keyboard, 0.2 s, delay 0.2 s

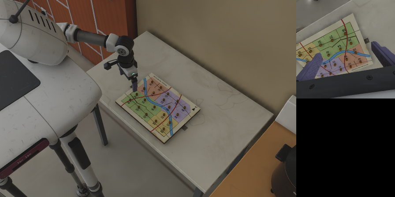R -104 1042 862, 0 100 1, -52 -1 85, 110. Base. Camera 1223, -1 81 59, 100 1 0

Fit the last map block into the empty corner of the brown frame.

esc
